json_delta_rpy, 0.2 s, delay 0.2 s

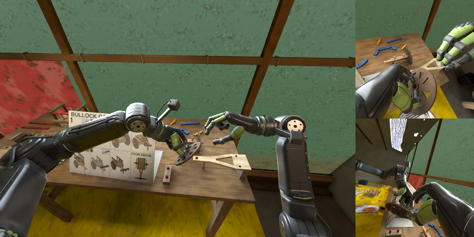R 431 -82 282, -15 73 -66, 39 66 64, 28, tips 15 25 125, 24 68 125, 6 68 125, -10 40 67, -21 40 60. L 413 -1 209, -37 -59 -72, -92 14 36, 10, tips 18 -29 107, 19 -63 109, 6 -45 63, -10 -43 56, -22 -42 50. Base. Camera 109 7 582, 81 7 -58, 8 -100 0

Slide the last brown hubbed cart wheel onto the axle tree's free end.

{"right": {"position": {"x": -1.2, "y": 3.8, "z": -3.5}}, "left": {"grip": 0.00}}
